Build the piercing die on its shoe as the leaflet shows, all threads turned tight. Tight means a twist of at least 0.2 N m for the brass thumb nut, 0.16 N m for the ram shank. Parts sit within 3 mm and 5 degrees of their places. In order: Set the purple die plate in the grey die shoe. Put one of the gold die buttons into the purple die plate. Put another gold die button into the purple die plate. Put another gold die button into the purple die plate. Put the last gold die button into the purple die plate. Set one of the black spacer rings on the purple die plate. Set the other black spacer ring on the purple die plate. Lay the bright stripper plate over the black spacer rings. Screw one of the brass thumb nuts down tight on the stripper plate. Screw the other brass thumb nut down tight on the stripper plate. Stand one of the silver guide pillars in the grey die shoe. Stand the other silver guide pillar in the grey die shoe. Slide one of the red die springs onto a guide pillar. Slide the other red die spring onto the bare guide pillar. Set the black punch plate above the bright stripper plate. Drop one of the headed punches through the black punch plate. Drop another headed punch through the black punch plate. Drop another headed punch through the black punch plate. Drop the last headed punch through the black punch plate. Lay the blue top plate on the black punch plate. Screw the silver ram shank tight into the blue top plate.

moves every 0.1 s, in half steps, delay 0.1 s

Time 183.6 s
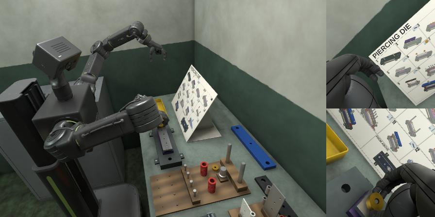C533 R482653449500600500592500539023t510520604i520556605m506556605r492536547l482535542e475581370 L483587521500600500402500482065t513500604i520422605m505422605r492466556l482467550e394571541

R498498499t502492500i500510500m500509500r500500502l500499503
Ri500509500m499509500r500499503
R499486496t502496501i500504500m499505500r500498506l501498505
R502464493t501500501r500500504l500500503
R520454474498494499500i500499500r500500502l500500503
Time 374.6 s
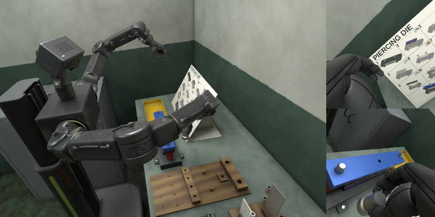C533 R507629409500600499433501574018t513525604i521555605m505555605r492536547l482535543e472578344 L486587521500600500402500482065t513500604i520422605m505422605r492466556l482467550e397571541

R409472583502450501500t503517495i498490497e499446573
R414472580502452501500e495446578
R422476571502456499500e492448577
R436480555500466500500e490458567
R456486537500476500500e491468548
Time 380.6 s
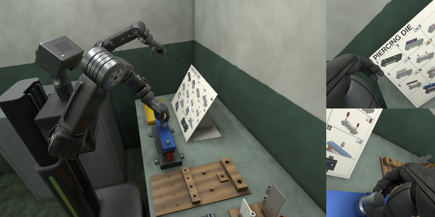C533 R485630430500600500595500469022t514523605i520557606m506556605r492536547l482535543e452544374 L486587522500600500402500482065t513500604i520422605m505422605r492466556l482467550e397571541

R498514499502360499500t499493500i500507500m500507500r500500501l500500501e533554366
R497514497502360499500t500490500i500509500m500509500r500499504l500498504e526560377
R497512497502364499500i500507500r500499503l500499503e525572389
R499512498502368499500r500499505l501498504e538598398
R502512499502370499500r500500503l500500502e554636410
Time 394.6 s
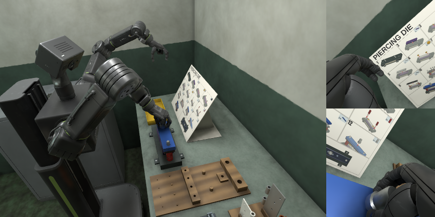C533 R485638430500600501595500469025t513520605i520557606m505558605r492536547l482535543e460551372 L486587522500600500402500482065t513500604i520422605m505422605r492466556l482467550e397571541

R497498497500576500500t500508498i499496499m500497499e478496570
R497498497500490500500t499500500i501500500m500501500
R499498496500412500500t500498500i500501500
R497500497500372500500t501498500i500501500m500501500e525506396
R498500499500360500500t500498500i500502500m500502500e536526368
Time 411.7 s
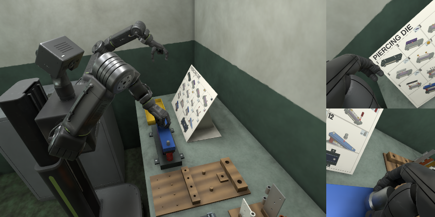C533 R485637430499600500597501474030t513517605i521560606m505560606r492534548l482535543e458549374 L486587521500600500402500482065t513500604i520422605m505422605r492466556l482467550e397571541

R499456498502376499500t500492500i500509500m500508500r500500503l500499503e517528352
R499448498502376499500t500494500i499507500r500499503e500528359
R497446497502376499500t500497500r499501504l500499505e494534367
R497446497502376499500r500500504
R499456496502376499500
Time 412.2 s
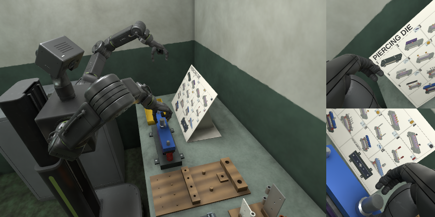C533 R485628430499600499581501559045t512510605i520568606m505568606r492535552l482533547e459556346 L486587521500600500402500482065t513500604i520422605m505422605r492466556l482467550e397571541

R501466498504378499500r500499503l500500501
R502478499504406499500r500500502l500500501
R502488499504444501500l500500501
Rr500500501
hold
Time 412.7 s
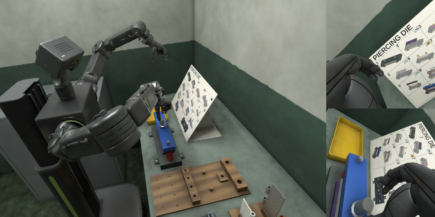C533 R485623430500600500535500594045t512511605i520568606m505568606r492534555l482533549e463567336 L486587521500600500402500482065t513500604i520422605m505422605r492466556l482467550e397571541

Rl501499501
R498498499500500500500
R498504499
R498520499
R498540499e508506508
R498558499e511510511
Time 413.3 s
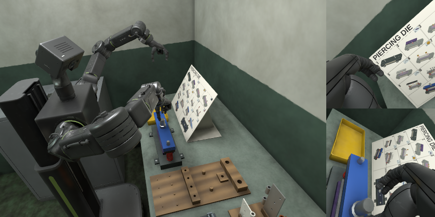C533 R485625430500600500533500594045t512511605i520568606m505568606r492534556l482533550e464568336 L486587521500600500402500482065t513500604i520422605m505422605r492466556l482467550e397571541

R498566499
R498562499
R498550499t500504500i500496500m501496500
R498532499t500505500i500495500m501494500
R498518499i500495500
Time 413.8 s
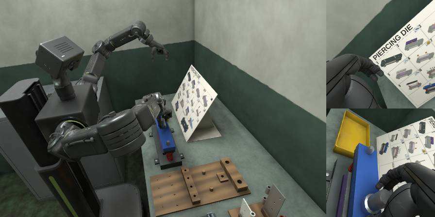C533 R485637430500600500533500594041t512512605i520566606m505566606r492534556l482533550e466571337 L486587521500600500402500482065t513500604i520422605m505422605r492466556l482467550e397571541

R499508498500500500500t500505500i500494500m500494500
Rt500505500i500494500m500494500
R499500498t500505500i500493500m500494500
Rt500506500i500493500m500494500
Rt501509498i500495499m499496498r500500499
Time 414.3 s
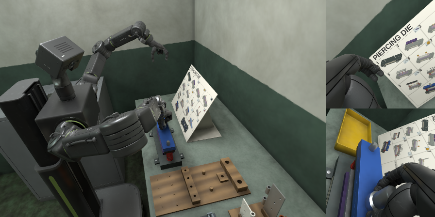C533 R485639430500600500533500594028t512518605i520558606m506558606r492534556l482533550e467571338 L486587521500600500402500482065t513500604i520422605m505422605r492466556l482467550e397571541

R498500499500504500500t502520494i499491497m499491496r500500498l500500498
R497500497500520500500t503530488i498486494m499487493r500500497
R498498499500538500500t503530488i498485495m500486494
R498498499500550500500t504530488i498483495m500485494r500500498l501500498
R498496501500548500500i497483495r500500498e494472524
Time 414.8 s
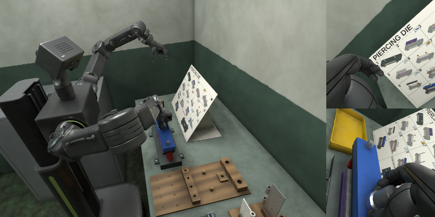C533 R485639430499600500548500588024t512520604i521557605m506557605r492534553l482533548e466569339 L486587521500600500402500482065t513500604i520422605m505422605r492466556l482467550e397571541

R499496498500534500500r500500498l501500498
Rr500500498l500500498
hold
Rr500500498l500500498
hold
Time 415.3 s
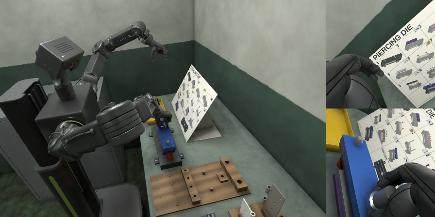C533 R485639430499600500561500580024t512520604i520557606m506557605r492533550l483533545e465566341 L486587521500600500402500482065t513500604i520422605m505422605r492466556l482467550e397571541

hold
R498498499500514500500r500501498l500501499
R498498499500532500500
R498498499499536498500
hold
Rr499501499l500501500
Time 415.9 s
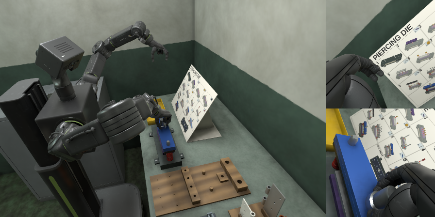C533 R485639430500600500572500570024t512520604i520557606m506557605r492534548l482534543e466565344 L486587521500600500402500482065t513500604i520422605m505422605r492466556l482467550e397571541

R499498498500504500500
hold
hold
R499498498500520500500t506530489r500501500l500501499
R499498498500538500500
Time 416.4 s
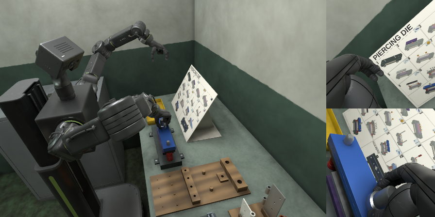C533 R485639430500600500575500566024t511520604i520557606m506557605r491535547l482535543e466565345 L486587521500600500402500482065t513500604i520422605m505422605r492466556l482467550e397571541

R498498499500554500500e504480543
R498498499500556500500
R497498497500542500500
Rt509531488
R499498496
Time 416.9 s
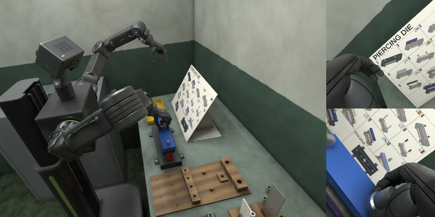C533 R485639430500600500592500540024t508520604i520556605m506557605r491536547l482535542e466562352 L486587522500600500402500482065t513500604i520422605m505422605r492466556l482467550e397571541

hold
Rt512531488m498484494
hold
R499498496500512500500
R499498496500530500500
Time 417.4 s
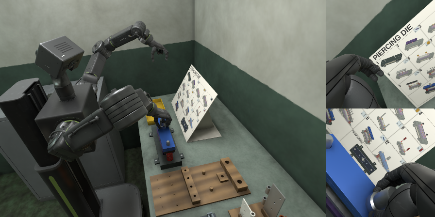C533 R485639430500600500592500538024t510520604i520556605m505557605r491536547l482535542e466562352 L486587521500600500402500482065t513500604i520422605m505422605r492466556l482467550e397571541

R499498496500538500500
R499498496500530500500
Rt512531487
hold
hold
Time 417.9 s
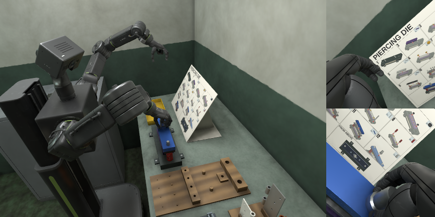C533 R485639430500600500597500523024t509520604i520556605m505557605r491536547l482535542e467561356 L486587522500600500402500482065t513500604i520422605m505422605r492466556l482467550e397571541

Rt513531487i497484494
R499498496500500500500
R499498498500490500500
R498498499500480500500t510524492i498488496m500488495e496500487
R498496499500482500500t503509499i499496499m500496499
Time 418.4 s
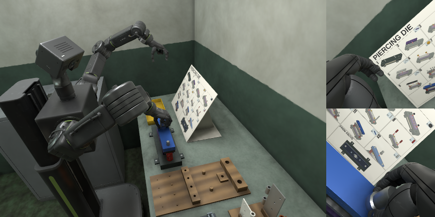C533 R485639430500600500596500527024t511520604i520556605m505557605r491536547l482535542e467561355 L486587521500600500402500482065t513500604i520422605m505422605r492466556l482467550e397571541

R498492499t499500500i500501500m500501500
R498474501t498499500i500501500m500502500
R498452499t499499500i500501500m500502500
R498426499t500499500i500502500m500502500
R498414499500498500500t500496500i500505500m500505500r500499501l500499501
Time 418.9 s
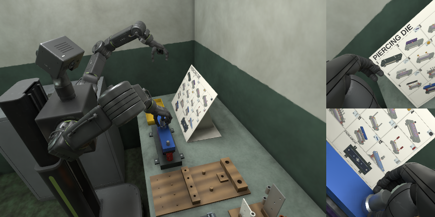C533 R485633430500600500595500532029t510517605i520559606m505559606r491536547l482535542e464559352 L486587522500600500402500482065t513500604i520422605m505422605r492466556l482467550e397571541

R499428498500486500500t501492500i500509500m500509500r500499504l501498502
R499456496500472500500t502494500m500507500r500499503l500499503e485496467
R499482496500462500500r500499506l501498504
R499494496500456500500l500499505
R498498499502454499500r500499504
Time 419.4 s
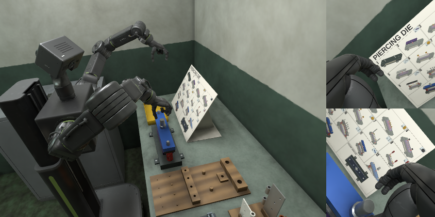C533 R485623430500600500588501548044t512511605i520567606m505568606r492534553l482533547e461558345 L486587521500600500402500482065t513500604i520422605m505422605r492466556l482467550e397571541

R498498499502454499500r500500502
R498500499502454499500l500500501
R499498498500454500500
R498500499500454500500
R497498497500454500500
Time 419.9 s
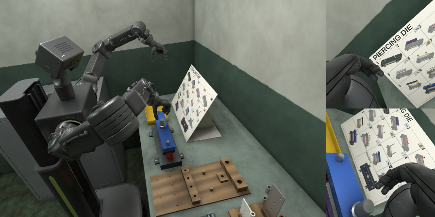C533 R485623430500600500567500574045t512510605i520567606m505568606r492534555l482533550e462564339 L486587521500600500402500482065t513500604i520422605m505422605r492466556l482467550e397571541

R497500497502456499500e507526479
R499498498502456499500
R499500498500458500500
R499498498500464500500
R498500499500472500500
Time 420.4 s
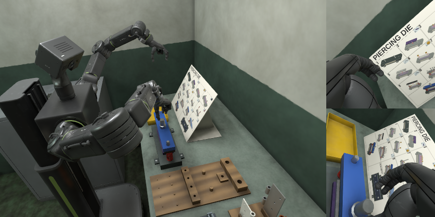C533 R485623430500600500541500591045t512510605i520567606m505568606r492534555l482533550e464570335 L486587521500600500402500482065t513500604i520422605m505422605r492466556l482467550e397571541

R498498499500482500500
R497500497500490500500
hold
hold
hold
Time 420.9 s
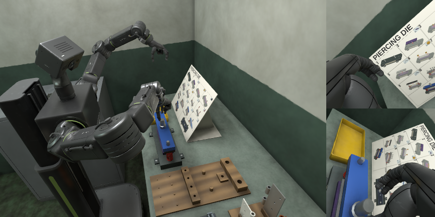C533 R485623430500600500533500594045t512510605i520567606m505568606r492534555l482533550e465572334 L486587521500600500402500482065t513500604i520422605m505422605r492466556l482467550e397571541

R498492484500504500500i499501500m500501500
R496486464500508500500
R494474435500514500500
R494466410500520500500e446506426
R493458394500524500500e435512414
R493454384500526500500e425520411
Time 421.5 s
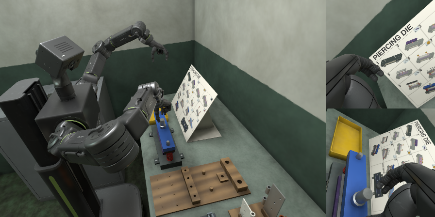C533 R485619419500600500541500591045t512510605i520568606m505569606r492534555l482533550e457573323 L486587521500600500402500482065t513500604i520422605m505422605r492466556l482467550e397571541

R492454380500528500500e423532411
R492454380500528500500e424538419
R491458386498526501500
R493460398498522501500
R495470421498518501500
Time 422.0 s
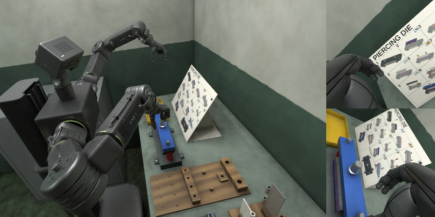C533 R483610395500600501558499582045t512510605i520568606m505569606r492534555l482533550e442581306 L486587521500600500402500482065t513500604i520422605m505422605r492466556l482467550e397571541

R497478443498512501500
R497488468498508501500
hold
hold
hold
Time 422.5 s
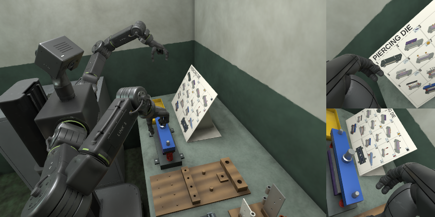C533 R483607386500600500564500577045t512510605i520568606m505569606r492534555l482533550e438584303 L486587521500600500402500482065t513500604i520422605m505422605r492466556l482467550e397571541

R498498501
hold
hold
hold
R498498501
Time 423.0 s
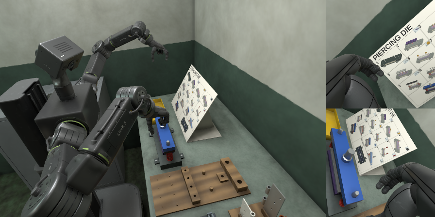C533 R483607386500600500564500577045t512510605i520568606m505569606r492534555l482533550e438584303 L486587521500600500402500482065t513500604i520422605m505422605r492466556l482467550e397571541

hold
hold
hold
hold
hold
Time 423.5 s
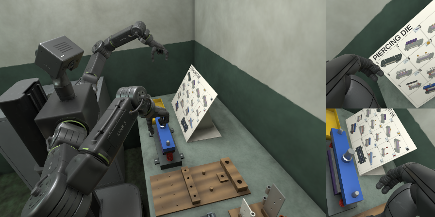C533 R483607386500600500564500577045t512510605i520568606m505569606r492534555l482533550e438584303 L486587521500600500402500482065t513500604i520422605m505422605r492466556l482467550e397571541

done
